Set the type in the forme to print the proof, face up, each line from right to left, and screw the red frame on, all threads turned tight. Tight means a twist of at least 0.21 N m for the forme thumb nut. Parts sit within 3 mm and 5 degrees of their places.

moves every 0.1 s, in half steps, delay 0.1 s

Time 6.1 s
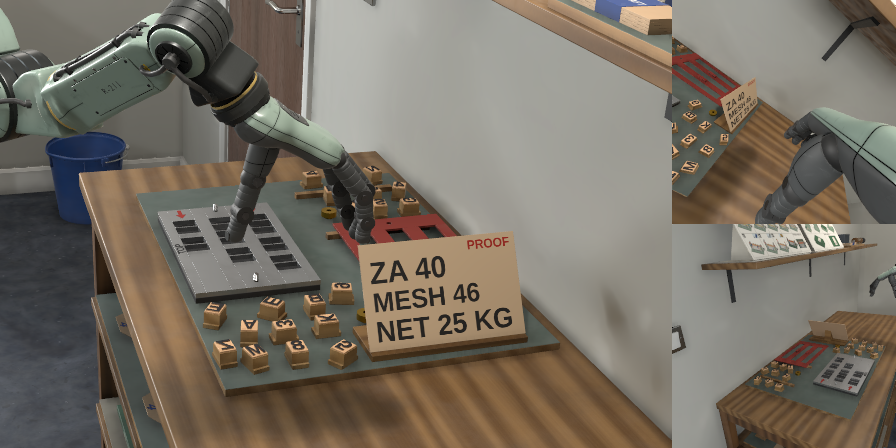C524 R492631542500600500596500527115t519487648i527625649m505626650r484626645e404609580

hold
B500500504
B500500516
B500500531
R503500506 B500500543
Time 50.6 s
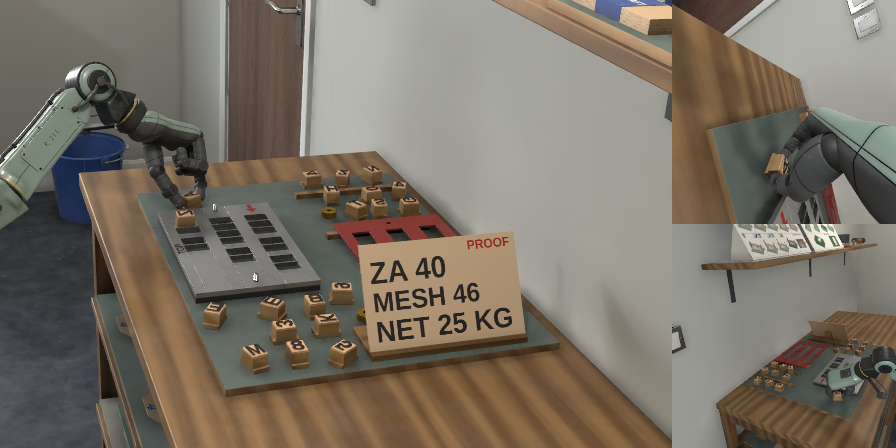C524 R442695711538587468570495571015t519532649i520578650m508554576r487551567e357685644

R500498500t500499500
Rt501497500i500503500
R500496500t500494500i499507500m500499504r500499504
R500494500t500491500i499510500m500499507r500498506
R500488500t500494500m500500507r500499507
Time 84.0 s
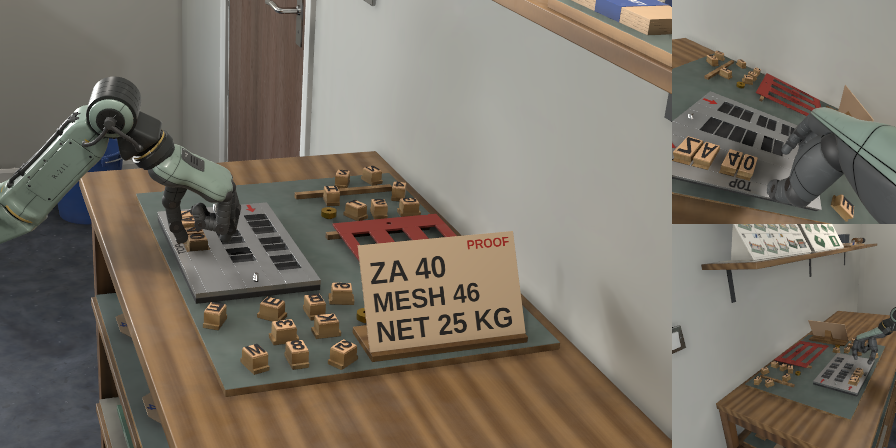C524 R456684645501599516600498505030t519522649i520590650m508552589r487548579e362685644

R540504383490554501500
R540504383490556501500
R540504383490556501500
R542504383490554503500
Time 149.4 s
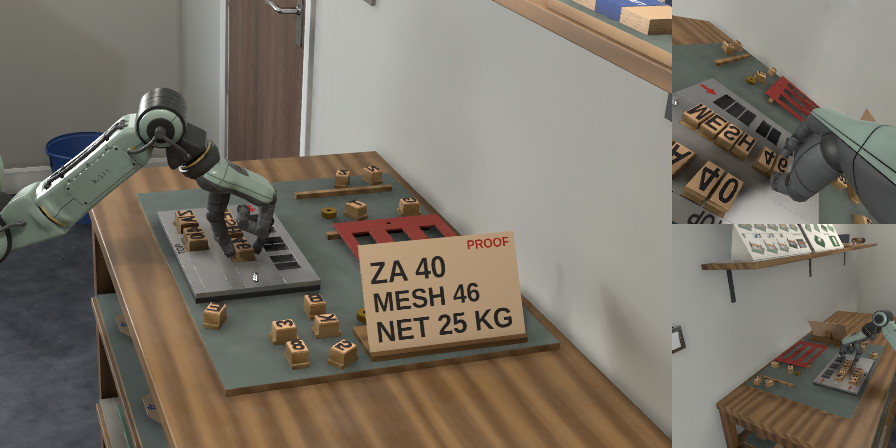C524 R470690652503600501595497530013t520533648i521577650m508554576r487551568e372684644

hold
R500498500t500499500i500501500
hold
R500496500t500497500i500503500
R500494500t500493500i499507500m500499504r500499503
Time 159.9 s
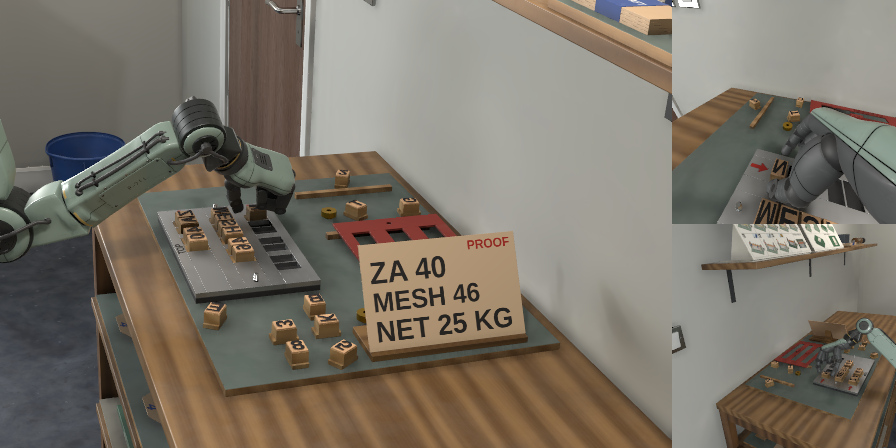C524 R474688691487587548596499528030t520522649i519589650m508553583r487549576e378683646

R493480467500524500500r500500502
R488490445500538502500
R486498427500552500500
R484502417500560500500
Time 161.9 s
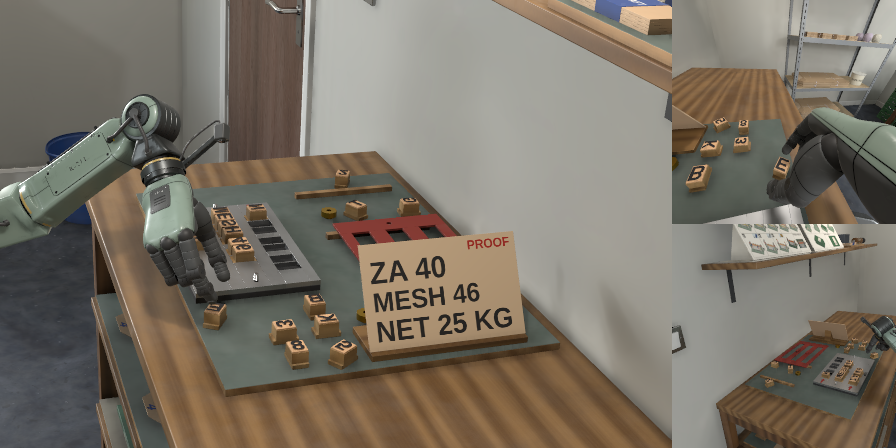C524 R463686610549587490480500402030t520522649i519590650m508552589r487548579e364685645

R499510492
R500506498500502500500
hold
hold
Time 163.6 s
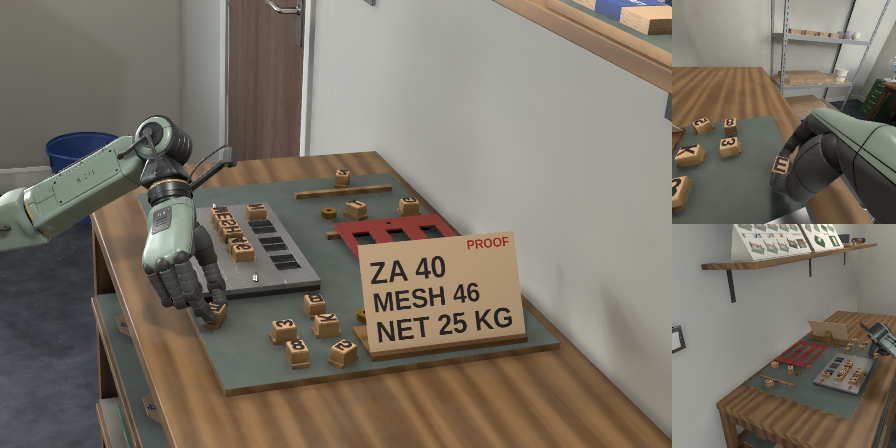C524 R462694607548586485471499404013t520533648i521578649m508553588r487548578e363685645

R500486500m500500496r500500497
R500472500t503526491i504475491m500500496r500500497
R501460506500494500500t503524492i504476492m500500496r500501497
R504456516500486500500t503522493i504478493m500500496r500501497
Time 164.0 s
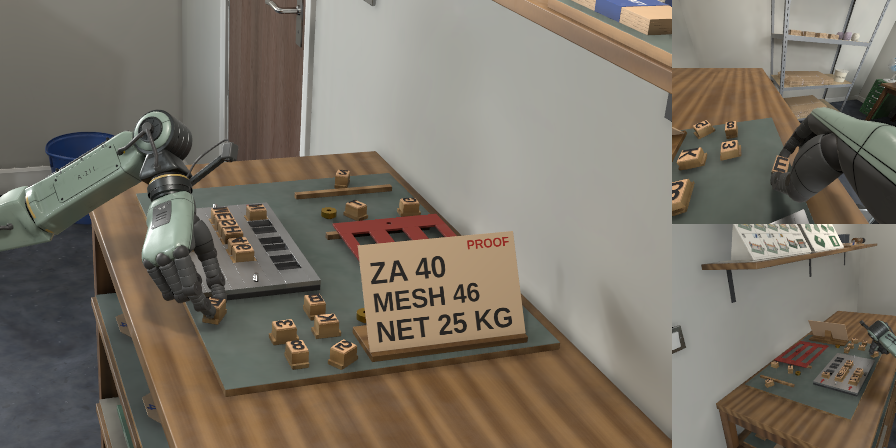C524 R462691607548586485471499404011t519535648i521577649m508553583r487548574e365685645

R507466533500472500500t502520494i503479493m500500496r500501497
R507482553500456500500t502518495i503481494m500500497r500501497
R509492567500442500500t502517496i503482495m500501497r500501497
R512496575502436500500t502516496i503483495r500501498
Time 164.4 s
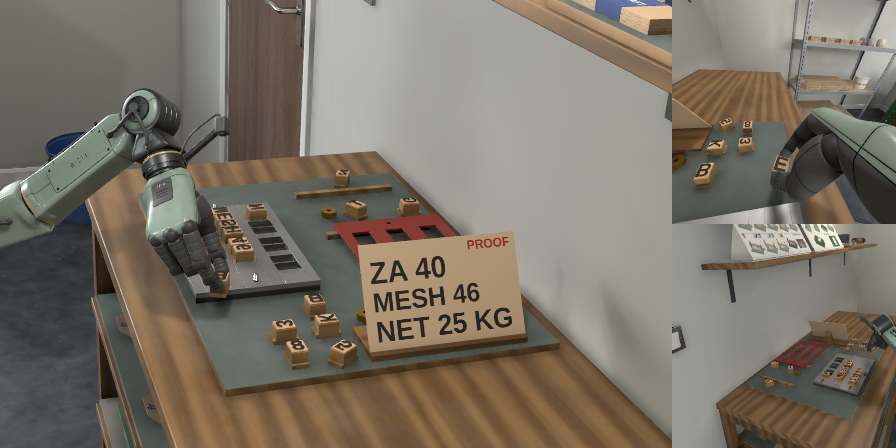C524 R464684615550587495492499400012t520534648i521577649m508553578r486550570e363685645

R513496579502434500500i502484496m500501498r500502498
R515496579500432500500t502515496i502486496r500501499
R515496579502432500500t502514496i502486496
R517496580502432500500t502513496i502487496
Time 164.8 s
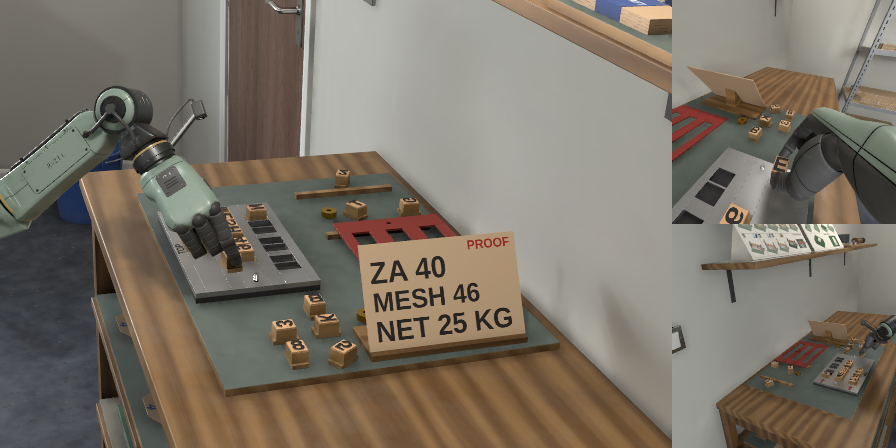C524 R467683633545587518540498408013t520534648i521577650m508554576r486552567e355685645

R517496580502432498500t501512497i501488497
R517498580502432498500
R517498580502432500500t502515496i502486496
R519496582502432500500
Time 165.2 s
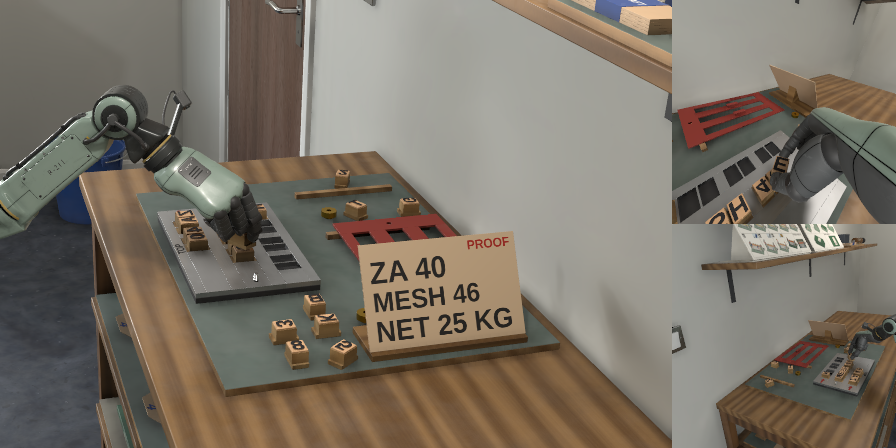C524 R470682651530587538580499440013t520534648i521578650m508554575r486552567e356685645

R519496582502434500500t501516496i502485495
R519496582502434502500i502485496
R519496578502436502500
R518496570504442499500
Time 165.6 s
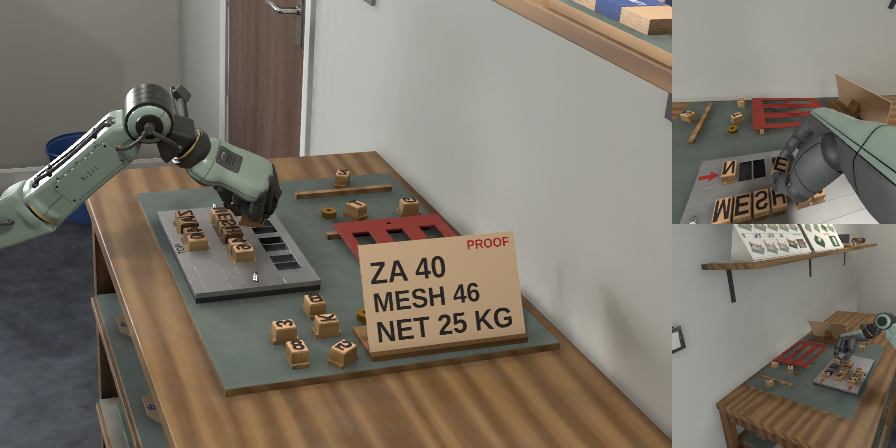C524 R473681670507587548599499486013t520534648i521577650m508554575r486552567e369685645

R514500559504454499500
R510504545502464502500
R506508527500478502500t502514497i502486496
R504510514500490500500
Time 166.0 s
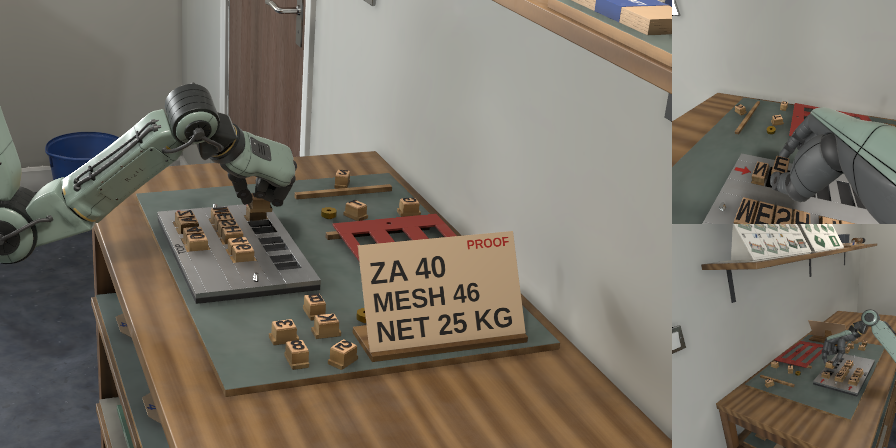C524 R475682683489587548597500523013t519534648i520578650m508554575r486552567e382682645

R501508506502496500500t502513497i502487496
R500504502t502512497i502487497
Ri502488497
Rt501511497
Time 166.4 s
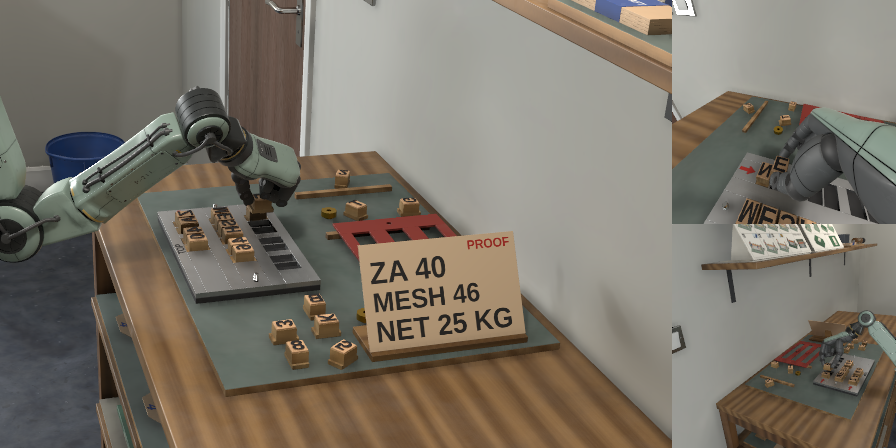C524 R476683685487587548596499528013t520534648i521578650m508554575r486552567e383682645

Ri502489497
Rt501510498
hold
Ri501489497
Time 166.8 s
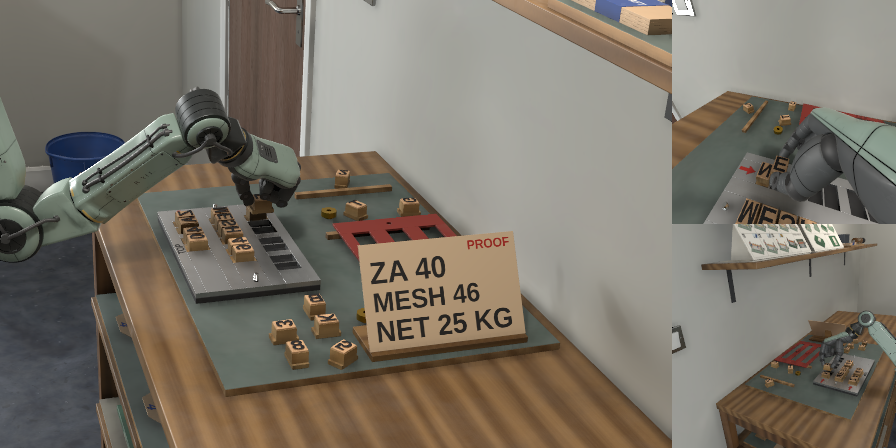C524 R476683685487587548596499527013t520534648i521578650m508554575r486552567e383682645

Rt501511497
hold
R498502500
R498508498
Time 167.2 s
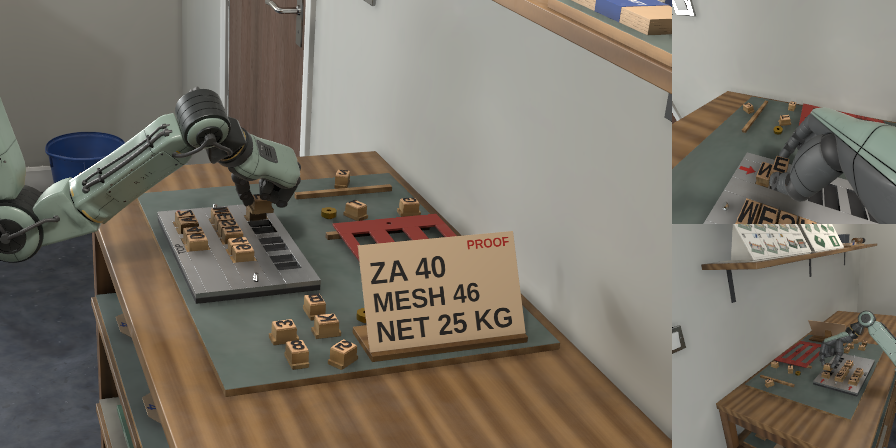C524 R476683685487587548596499527013t520534648i521577650m508554575r486552567e383682645

R498514498500498498500t501512497i502488497
R498520500t501513497
R500522500
R500518500
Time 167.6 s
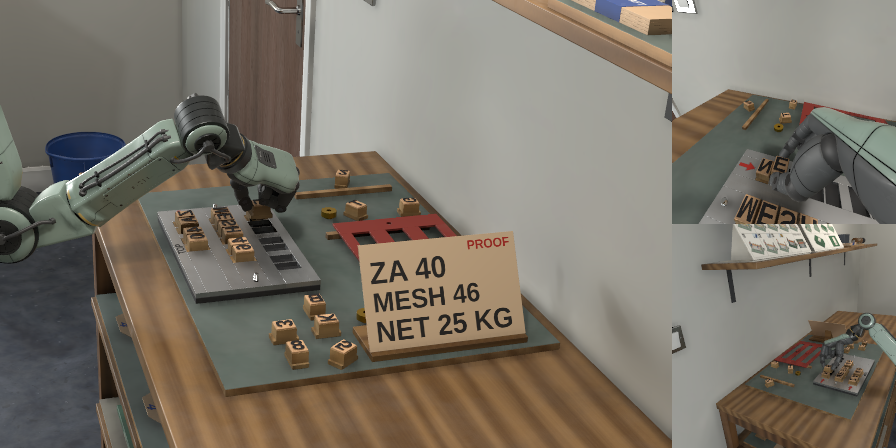C524 R475686685487587548596499528013t520534648i521577650m508554575r486552567e381683645

R500514500
R500514500
R500512500t501511497
hold
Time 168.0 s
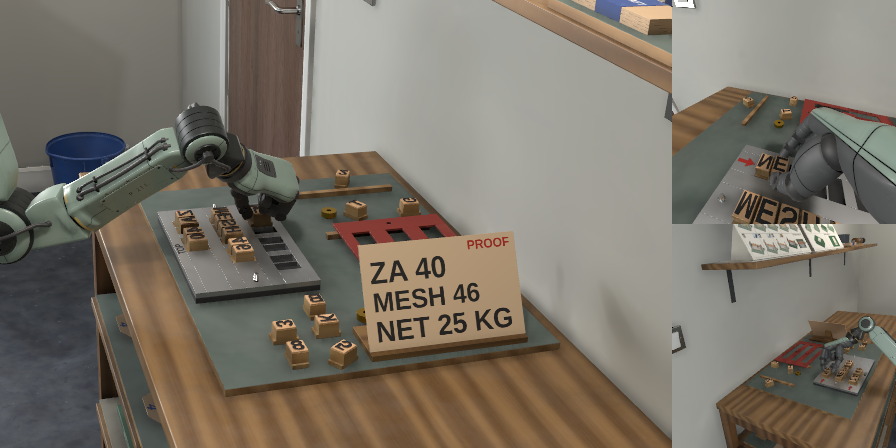C524 R475690685487587548596499528013t520534648i521578650m508554575r486552567e379683645

hold
hold
R500500500t500506499i500494499
R500502500t500500501i500499500
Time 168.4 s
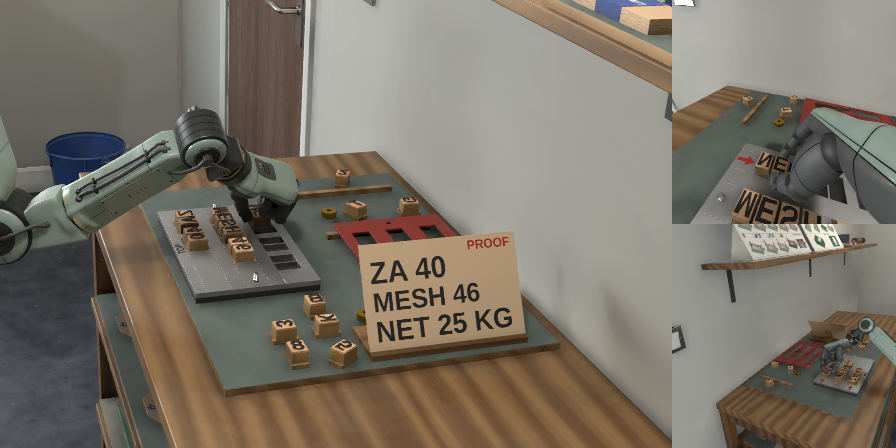C524 R475691685487587548596499528013t520534648i521578650m508554575r486552567e379683645

Rt500499500i500501500
hold
R500498500t500499499
Ri500501500
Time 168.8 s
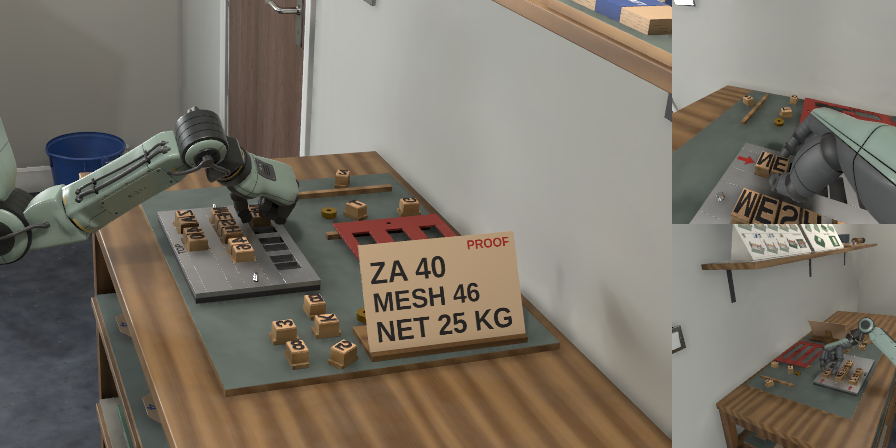C524 R475691685487587548596499528016t520532649i520579650m508554575r486552567e378683645

R500496500t500495500i499505500m500500501r500500501
R500494500t500492500i499509499m500499506r500498506
R500484500t500492501i499509500m500498509r500497508
R500474502500502500500t500495500m500498509r500497508
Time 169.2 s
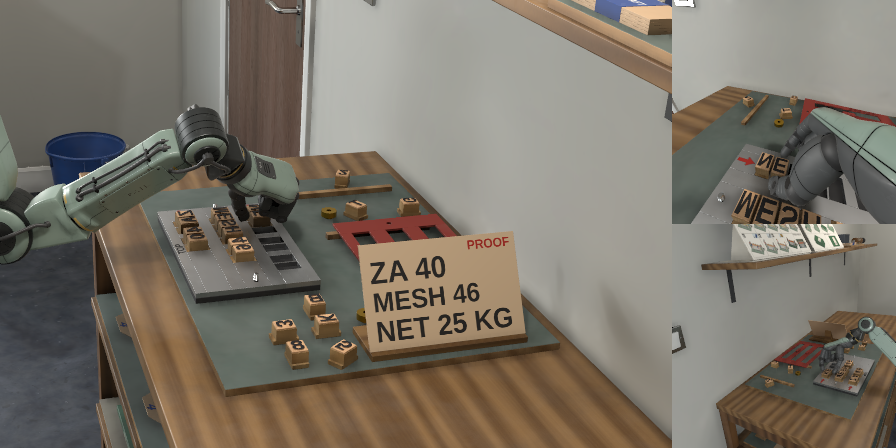C524 R475690685487587548596499528025t520526648i520586650m508553579r487550571e379683645

R509472507498508500500m500500507r500499506
R520476513492518499500t500499500m500501505r500500504
R536486525486530498500m500500503
R549496534481540497500m500500502
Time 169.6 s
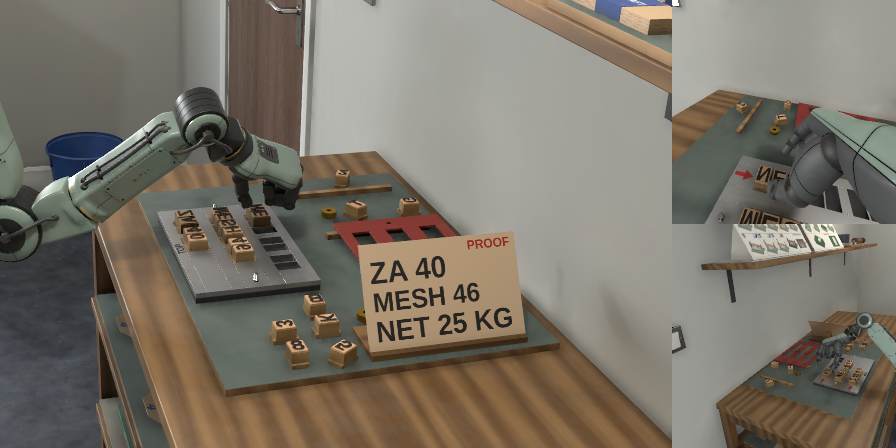C524 R479684687492589545598499518030t520522649i519590650m508552588r487548578e382682646

R554500537477544497500r500500501
R556500539476544499500
R558502540478546501500
R562504542476548503500
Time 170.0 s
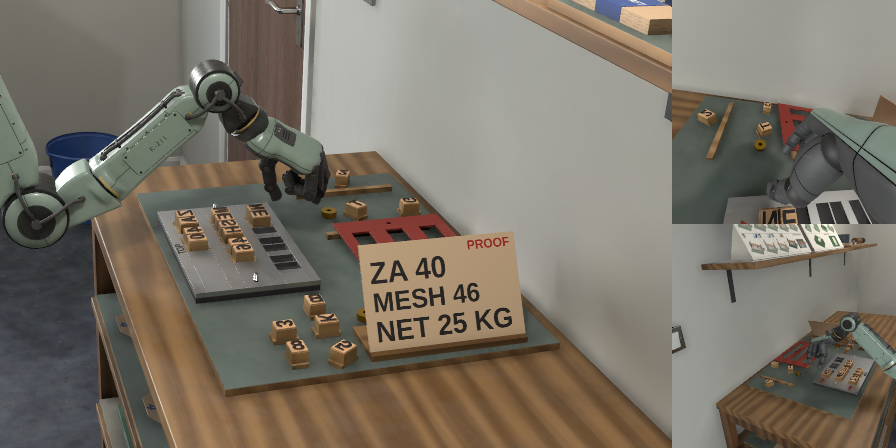C524 R491684694505595531599499486030t520522649i519590650m508552589r487548580e388680654

R565504544474550504500
R562502542477548505500
R554502537481542507500
R549502532483536508500
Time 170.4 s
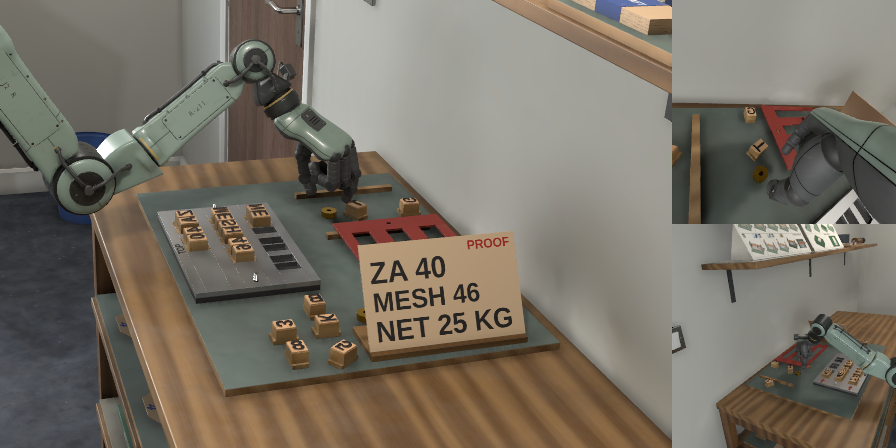C524 R505685702508599512588498452030t520522649i519590650m508552589r487548580e403672669

R544502526485532508500
R542504524487530508500
R531508520491522505500
R518512512494512503500
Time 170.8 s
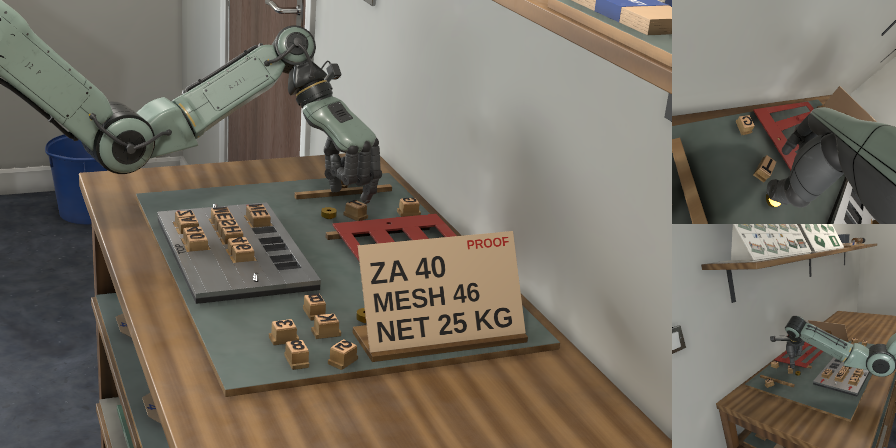C524 R515686707503600500574498432030t520522649i519590650m508552589r487548580e416658681

R506510503498506500500
R502506502
hold
R500500500500500500500
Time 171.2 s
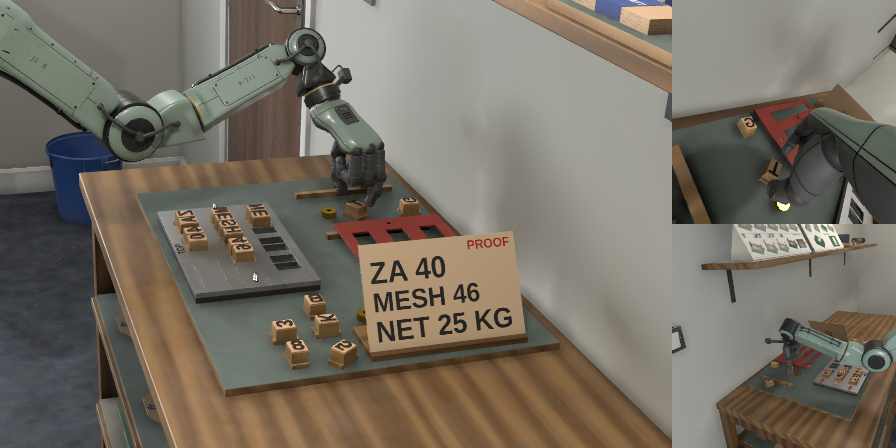C524 R516688708502600498571497429030t520522649i519590650m508552589r487548580e420654684

hold
hold
R502512500t500502500i500497500
R502522502t500505500i500494500
R502524502t500509500i501491500
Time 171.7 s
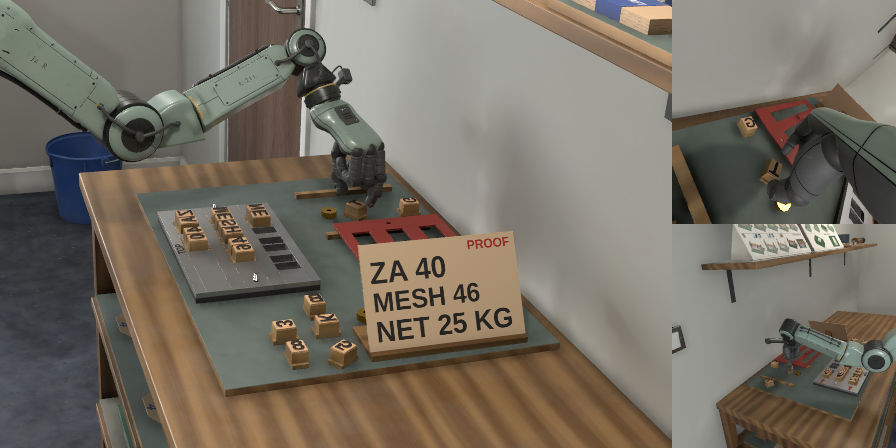C524 R516689708502600498571497429029t520522649i519590650m508552589r487548580e420654684

R500518500t500511500i501494500
R500512500t500504500i501494500
Rt500503500i500495500
Rt500502499i500496499
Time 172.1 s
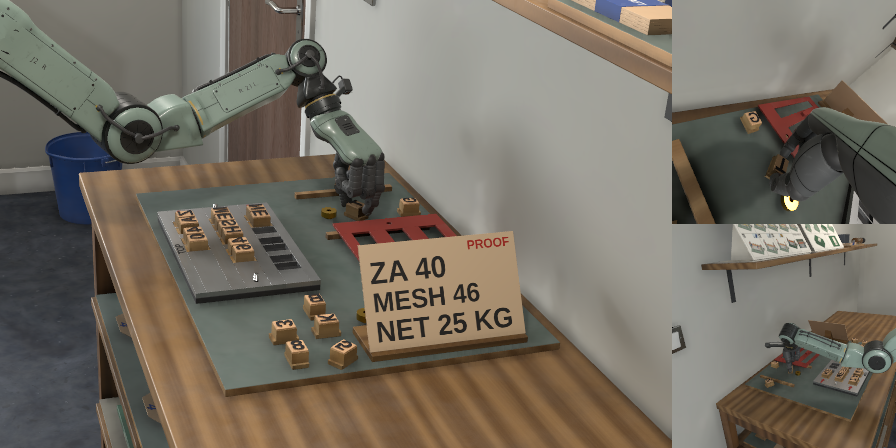C524 R516694708502600498571497429015t520533649i521581650m508552589r487548580e419655684

Rt501512497i502488497m500500498r500500498
Rt502520494i503481494m500500496r500500496
Rt502520494i503480494
R500498498m500500496r500500496
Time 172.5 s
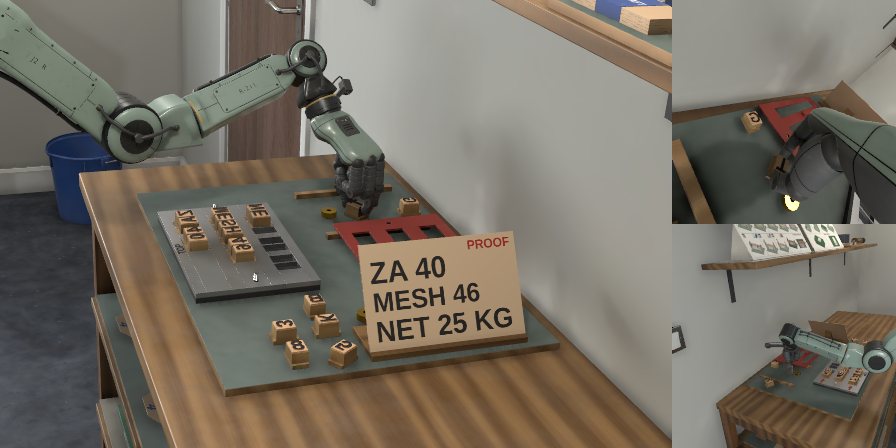C524 R517694709502600498571497429012t520534648i521578650m508552587r487549578e419655684

R500486498t501518495m500500496r500500497
R498472498i502482495m500500496r500500497
R494460497500496500500t501517496i502483495m500500496r500501497
R486456490500490500500t502516496i503484495m500500496r500501497
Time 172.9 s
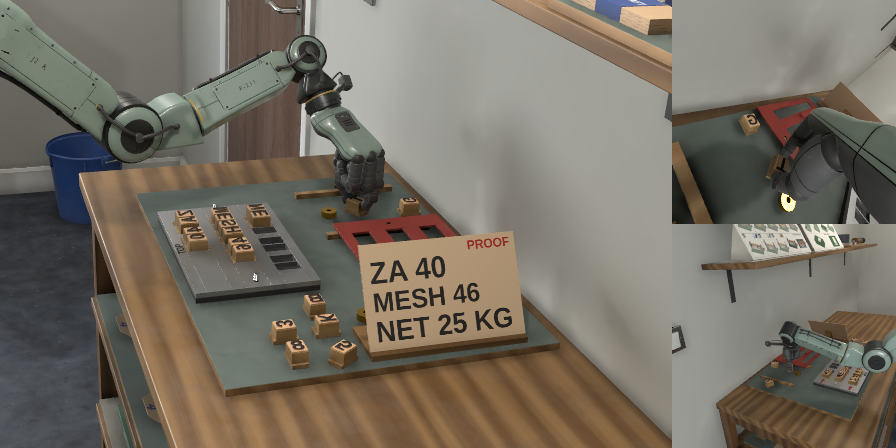C524 R516691708502600498571497429012t519534648i521578650m508552582r487549573e419655684

R473466478500478500500t501514497i502486496m500500496r500501497
R459482469500468500500t501513497i502487496r500501497
R450492462500462500500t501511497i501489497m500501498
R444494459500456500500r500501498
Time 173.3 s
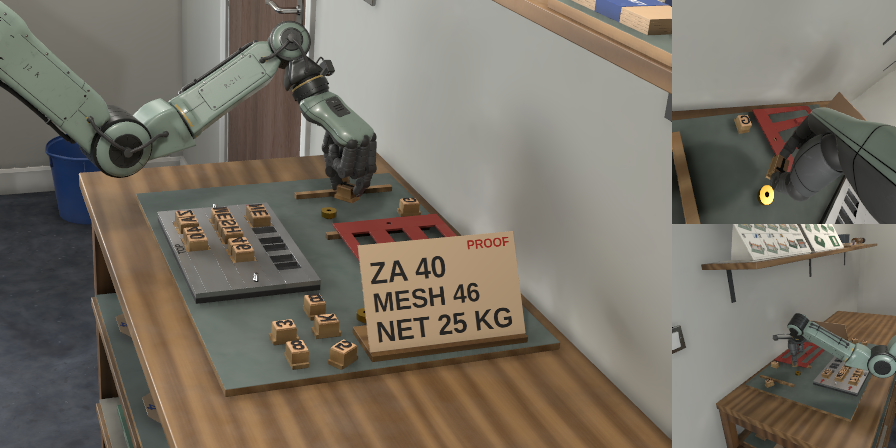C524 R511683704503600499581497441012t519534648i521577650m508552578r486550569e414661679

R441496456500452502500t501511497i501490497m500501498r500502499
R437494452500450502500m500501499
R432494447500446500500
R430496443500442500500t502514497i502487497
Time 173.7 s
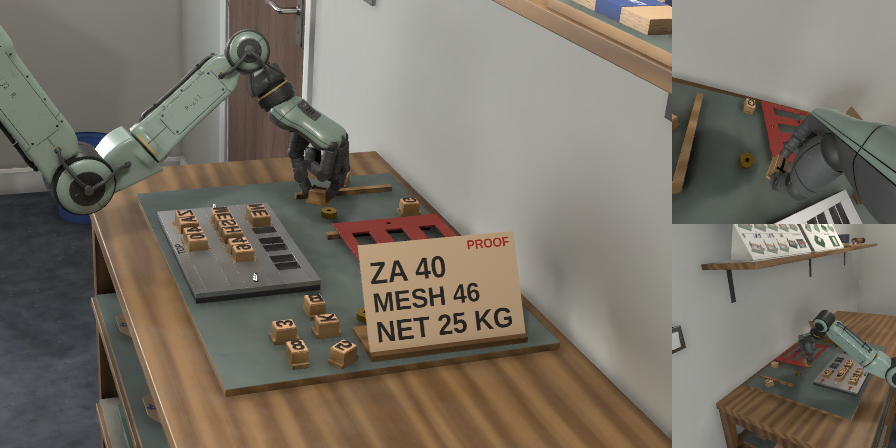C524 R498682695503600500596497473013t519534648i520578650m508554576r486552567e401673667

R430496447500444502500t502515496i502485496
R439496454500452502500t502516496
R453500464500462502500t501514497
R468506474500472502500t501513497i502486496
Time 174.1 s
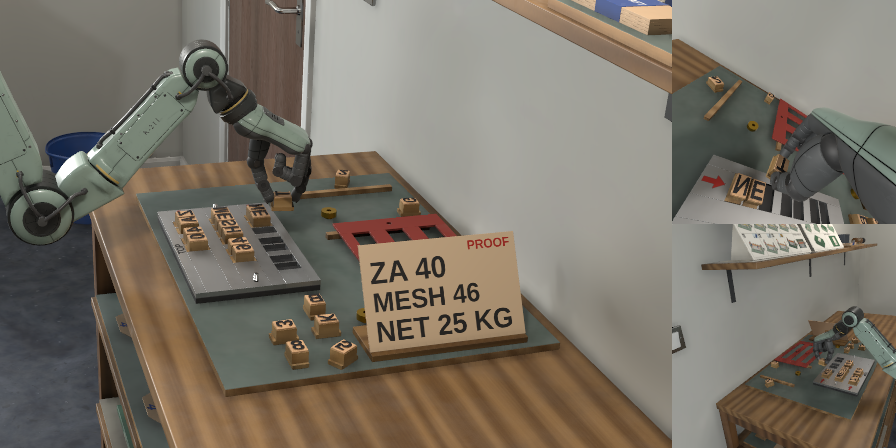C524 R483681683504600501599496514013t520534648i520578650m508554576r486552568e388680655

R482512484500484502500
R493512493500494502500t501512497i502488497
R498508498t501511497
Ri502489497
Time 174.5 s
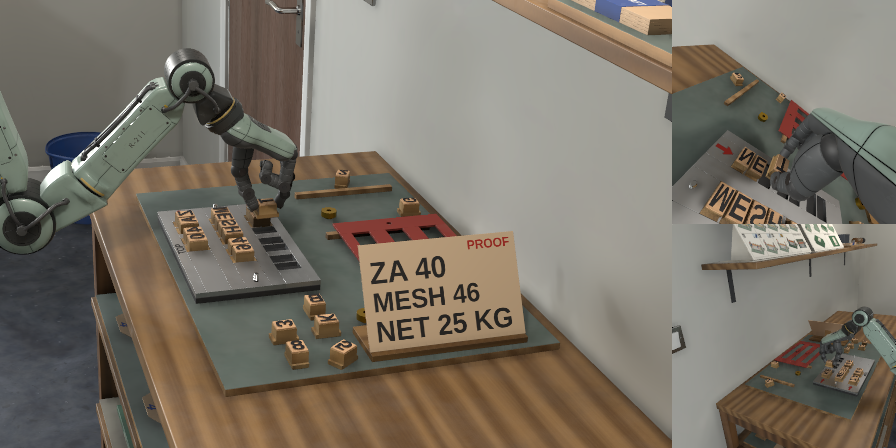C524 R478683680503600502596496528013t520534648i520578650m508554576r486552568e384682651

R500500500498500500500
hold
R500500500500500500500
Rt501512497i501488497
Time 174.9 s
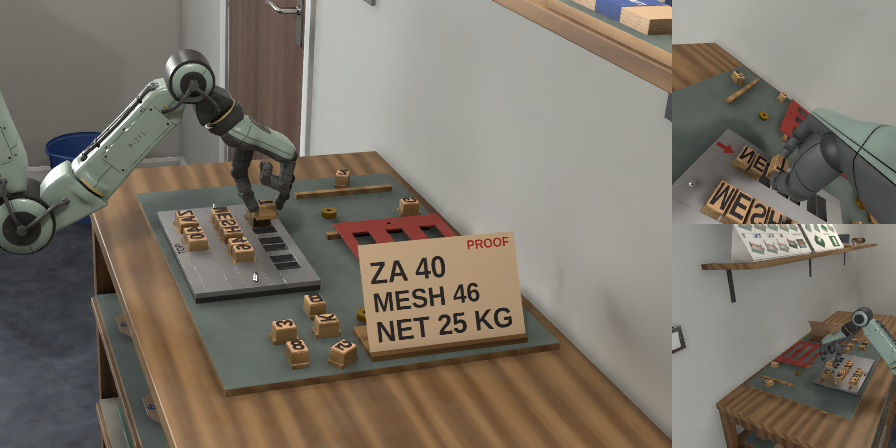C524 R477683679503600501596497529013t520534648i521578650m508554576r486552568e384682651

hold
hold
R500510500
R498518498500502500500
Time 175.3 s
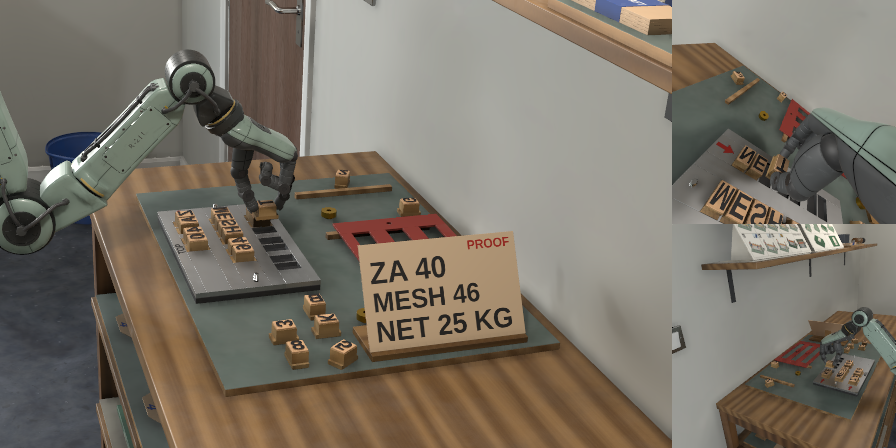C524 R477683679503600501596497529013t520534648i520578650m508554576r486552568e384682651

R498522498
R500522500
R500520502
R500516500
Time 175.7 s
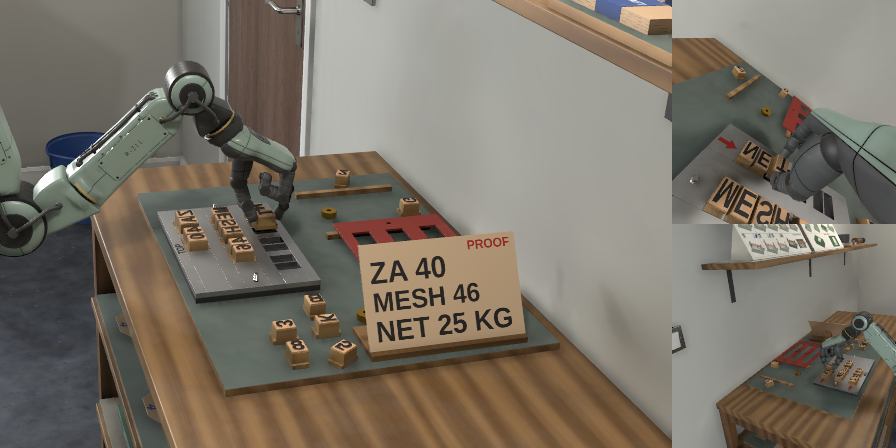C524 R477688679503600501596497528013t520534648i520578650m508554576r486552568e381683650

R500512500
R500510500
Rt502511497i502489497
R500502500
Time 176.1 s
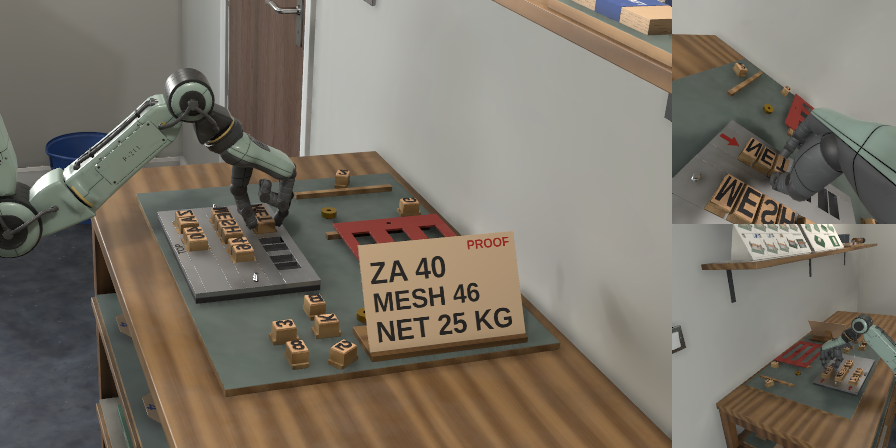C524 R477691679503600501596497528013t520534648i520578650m508554576r486552568e379683650

hold
Rt501512497
R500500500t501510498i501491498
R500502500t500503499i500497499
Rt500499500i500501500
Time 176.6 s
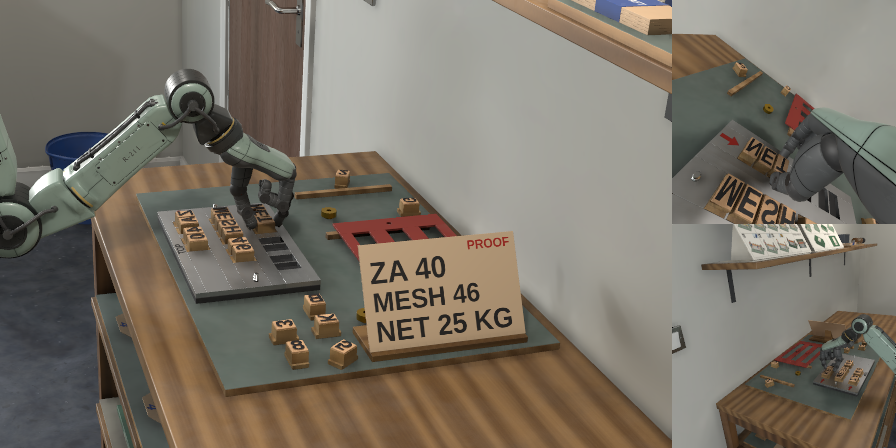C524 R477691679503600501596497528013t520534648i521578650m508554576r486552568e379683650

hold
Rt500499500i500501500
R500498500t500499500
Rt500497500i499503500
